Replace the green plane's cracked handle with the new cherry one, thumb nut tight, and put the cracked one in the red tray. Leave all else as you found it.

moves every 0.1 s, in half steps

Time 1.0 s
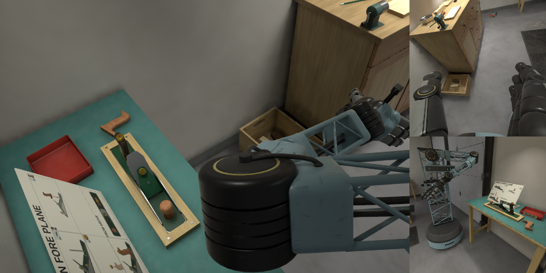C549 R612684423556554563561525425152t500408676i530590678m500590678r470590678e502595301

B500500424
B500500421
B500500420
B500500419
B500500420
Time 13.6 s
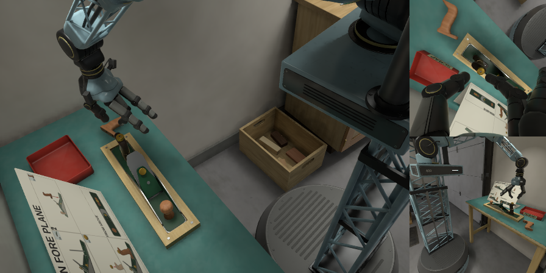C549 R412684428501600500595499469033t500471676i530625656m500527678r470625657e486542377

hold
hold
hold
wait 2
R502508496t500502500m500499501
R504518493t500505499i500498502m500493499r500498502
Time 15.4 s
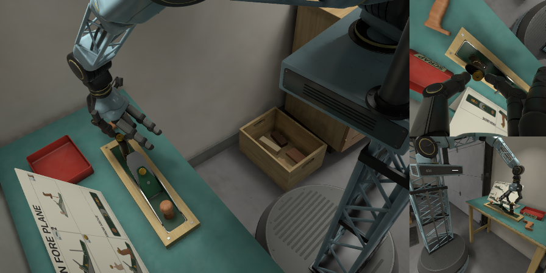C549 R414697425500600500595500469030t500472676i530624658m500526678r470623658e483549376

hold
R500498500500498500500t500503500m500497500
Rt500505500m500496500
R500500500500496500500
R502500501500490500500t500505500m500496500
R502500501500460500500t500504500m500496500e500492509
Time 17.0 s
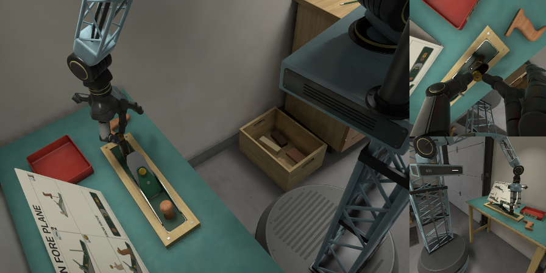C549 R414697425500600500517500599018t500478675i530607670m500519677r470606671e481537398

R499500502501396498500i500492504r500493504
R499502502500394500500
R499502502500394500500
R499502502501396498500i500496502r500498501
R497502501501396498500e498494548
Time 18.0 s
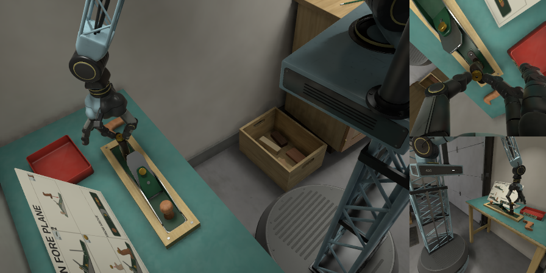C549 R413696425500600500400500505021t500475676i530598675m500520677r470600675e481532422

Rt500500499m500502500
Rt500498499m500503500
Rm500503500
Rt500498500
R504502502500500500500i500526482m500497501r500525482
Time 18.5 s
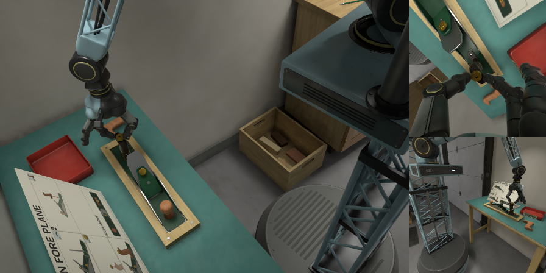C549 R413697425500600500400500505026t500473675i530598675m500523677r470600675e481533423

R505502503500498500500
R505502503r500521484
R504500502500496500500t500501500m500498499
R502500501500476500500t500504499i500500501m500494497r500500499
R502500501501442498500t500507498i500495505m500490496r500493506
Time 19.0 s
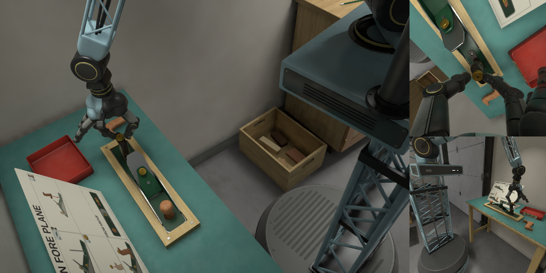C549 R414697425500600500400500498024t500473675i530624657m500521678r470624658e481533424

R502500501503416499500t500507498i500493506m500489496
R503500499503408499500i500492506m500489496r500492506
R505500496500406500500t500504499i500492506m500488496r500492506
R504500497501404498500i500492506r500492506
R504500500501404498500i500492505r500492505
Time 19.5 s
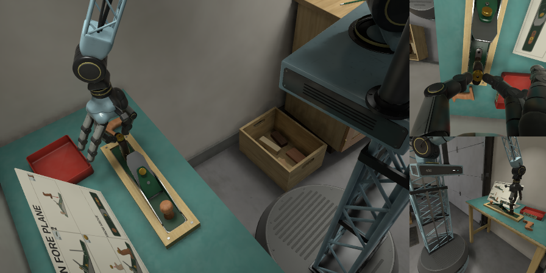C549 R414697425500600500425500434019t500477674i530614665m500520678r470614666e481533435

R504500500501406498500i500492505r500492505
R504500500501406498500t500502499i500499501m500494498r500498501
R504500500501406498500t500501500i500505497m500501500r500505497e504510545
R504500500500426500500t500499500i500506496r500506496
R504500502500460500500m500501500
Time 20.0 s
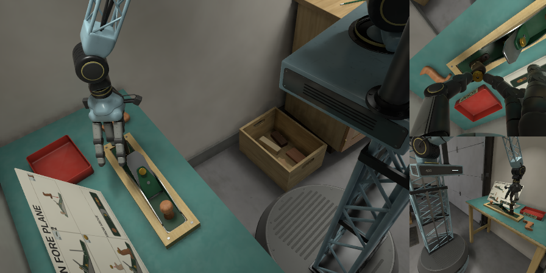C549 R414697425500600500503500400022t500477675i530611668m500522678r470611668e482535446

Rt500499500
Rt500498500m500501500
hold
hold
Rt500500499
Rt500501501i500512491m500496500r500512490
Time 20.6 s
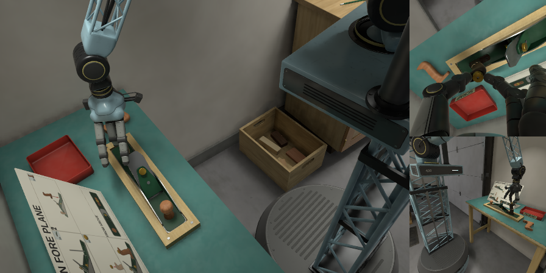C549 R414697425500600500508500400025t500475674i530613666m500523678r470612666e482536447

R497498496500498500500t500502501m500495500
R497498496500496500500
Rt500503501m500501500
R500500500500478500500t500501500i500502498m500497499r500501500
R500500500500442500500t500504498i500499500m500492497r500498502
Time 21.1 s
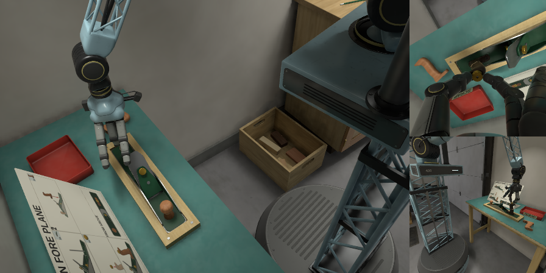C549 R414697425500600500520500402022t500475676i530622659m500521678r470625657e482536448

R500500500500416500500t500506497i500495504m500487495r500493506
R500500500501406498500i500492506r500493506
R502500501501406498500t500507498i500493505m500489496r500492506
R501500503500406500500i500495503r500492506
R501500503500406500500i500499501r500492506
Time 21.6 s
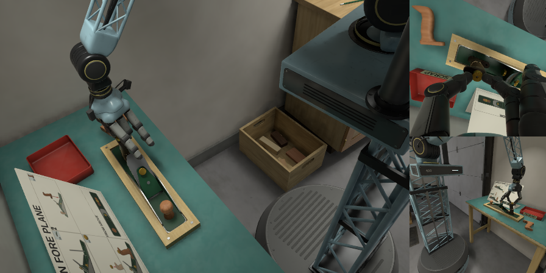C549 R414697425500600500586500449019t500477675i530606672m500519677r470614665e483541460

R501500503502406501500i500501499r500492505
R500500500502408501500t500503499m500494498r500498501
R499500502500408500500t500499500i500501499m500499500r500504497
R499500502500428500500m500501500
R499502502500462500500t500499500
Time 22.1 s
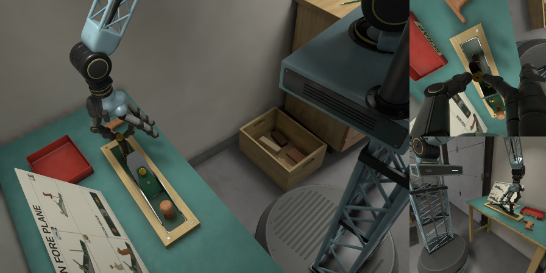C549 R414697425500600500598500520022t500476675i530602674m500521678r470614666e485546470

R501500498t500499500
Rt500498500m500500499
R500500500500500500500t500497500m500501500
R500500500
Rt500499500m500501500
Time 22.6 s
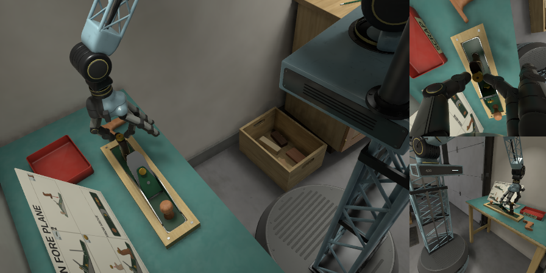C549 R414697425500600500598500521026t500473675i530602674m500522678r470614665e485547470

R500498500500522500500t500501500
R500496500500558500500
R501496498499588502500t500501500i500509495m500502500r500504497
R501498498497600501500t500499500i500514490r500507495
R501500498497602501500i500513491m500502500r500507495
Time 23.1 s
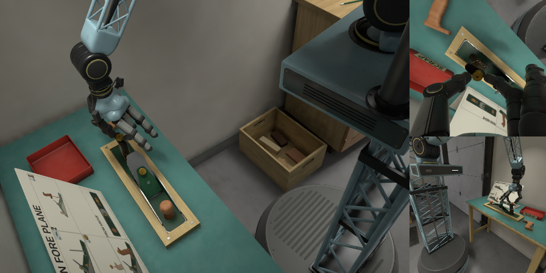C549 R414696425500600500592500460027t500474675i530611668m500524678r470619662e484542464

R499500502498602499500i500512491r500506495
R500500500500602500500i500510492r500503497
R500498500500602500500i500508493r500502498
R500498500500604500500r500505496
R499500502497608501500r500503497
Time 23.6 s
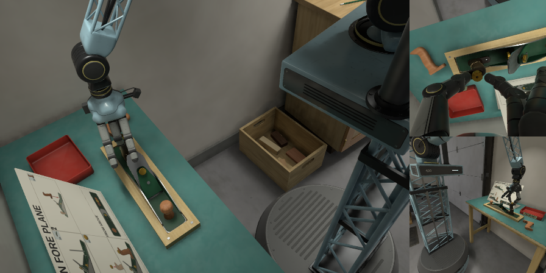C549 R414697425500600500524500403029t500473675i530623658m500525678r470623659e483537451

R499500502499610502500r500504497
R502500501500612500500i500501499e494484436
R503500499498612499500r500501499
R499498502497612501500
R500498504499610502500
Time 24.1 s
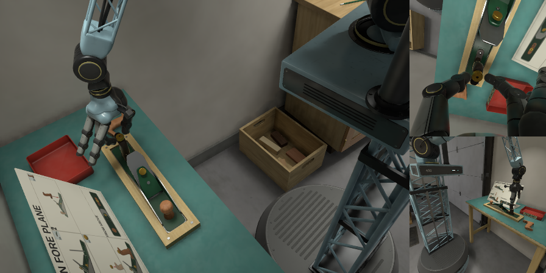C549 R414697425500600499431499428029t500473675i530625657m500525678r470622659e481534437

R501498503500610500500r500503497
R503500499500612500500
R502500501500612500500
R502500501499610502500
R502500501499610502500
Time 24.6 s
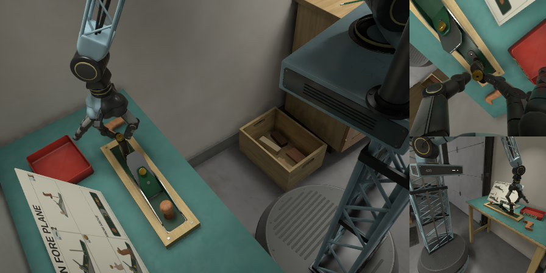C549 R414697425500600500402500519029t500473675i530625657m500525678r470622659e481533423

R502500501499612502500e499506436
R502500501500612500500
R500498500499612502500
R500498500499610502500
R500498500499610502500
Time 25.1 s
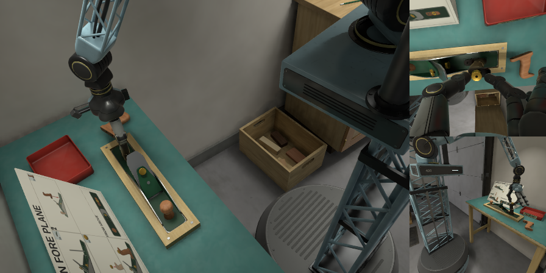C549 R414697425500600500463500593029t500473675i530625657m500525678r470622659e481534408

R501500498500610500500
R501500498500608500500
R500500500499606502500
R502498501499602502500
R502500501499602502500
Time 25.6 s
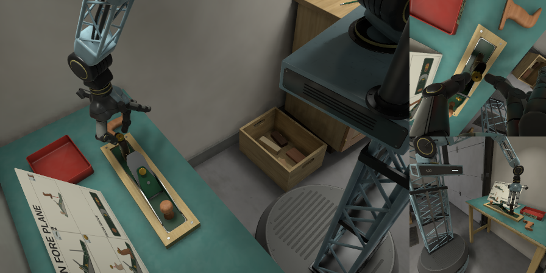C549 R414697425500600500546500589029t500473675i530625657m500525678r470622659e482539394

R501500498500602500500
R501500498500600500500e504530444
R501500498500598500500
R503502499500598500500m500499500r500502498e506538440
R500500500500600500500t500504500m500496500e511560413
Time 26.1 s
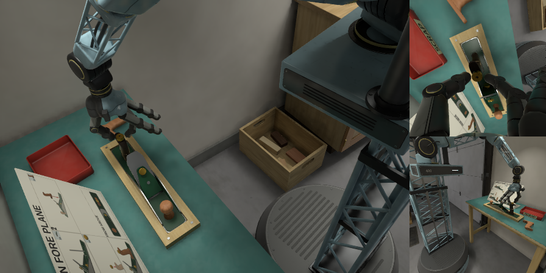C549 R414697425500600500598500519029t500473675i530625657m500525678r470622659e483546381

R501500498500600500500e515594388
R497498496501572503500m500496500r500503497e514580411
R498500499501532503500t500499500m500496500
Rt500501500i500499501m500498500r500503497
Rt500504499i500495504m500493498r500501499
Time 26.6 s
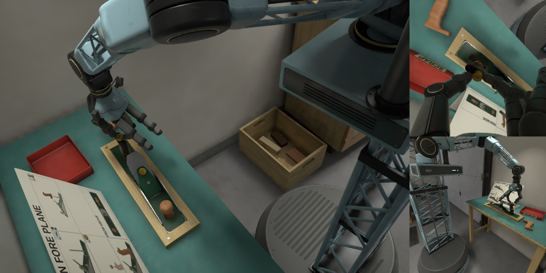C549 R414697425500600500595500469022t500475675i530624657m500521678r470621661e485560365

Rt500508498i500493506m500489496r500496503
Rt500506499i500493506m500491497r500493506
R500500500500496500500t500506499i500492506m500490497r500492506
R502500501501472498500i500492506r500495504e495472527
R502502501501434498500t500505498i500492506r500496503e487432574
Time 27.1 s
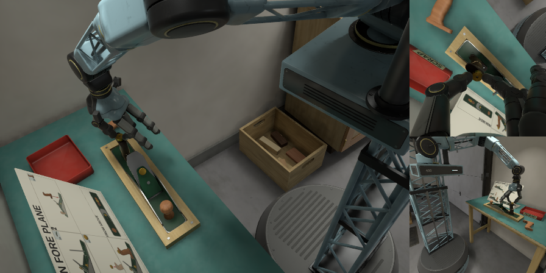C549 R414697425500600500597500476019t500477676i530614665m500519678r470611668e485558366

R501500503501408498500t500506498i500492505r500496503e485410609
R501500503500400500500t500507497i500492505m500490496r500497502
R499500502500400500500t500507498i500492505
R500500500501400498500i500492505
R501500503501400498500i500493504
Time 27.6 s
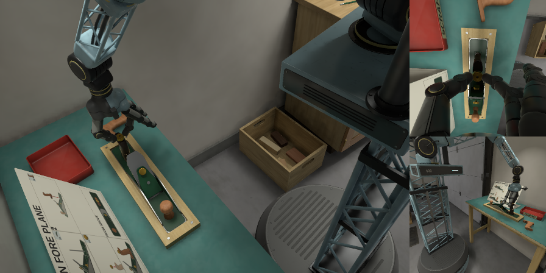C549 R414697425500600501576500565019t500477675i530602673m500519677r470606672e482542386

R501500503501400498500
R501500503501398498500
R501502503501396498500
R501502503501396498500
R501502503501394498500e496486552
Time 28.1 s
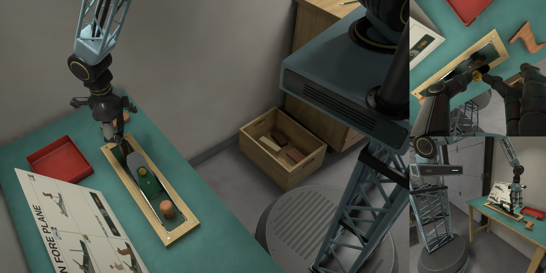C549 R414697425500600501495499600019t500477676i530599675m500519677r470605672e481536400

R501502503501390498500i500498500m500490497
R501502503501388498500
R501502503501388498500
R501502503501388498500i500498501
R501502503501388498500
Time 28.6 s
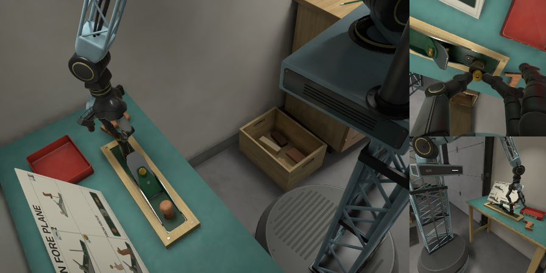C549 R414696425500600500413500550019t500477675i530596676m500519677r470605672e481533414

R501504503501388498500
R501504503501390498500
R502504501501390498500
R502504501501388498500e501502555
R502504501501388498500
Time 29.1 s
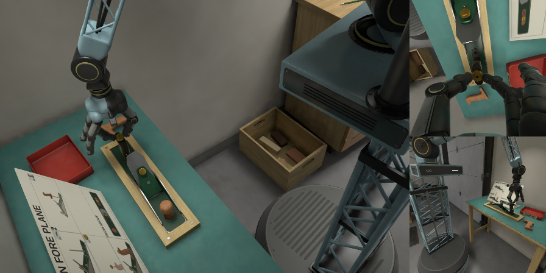C549 R414696425500600500411500454019t500477675i530595676m500519678r470605672e481532428

R502504501501388498500
R500504500501388498500
R500504500501388498500
R500504500501388498500
R500504500500388500500
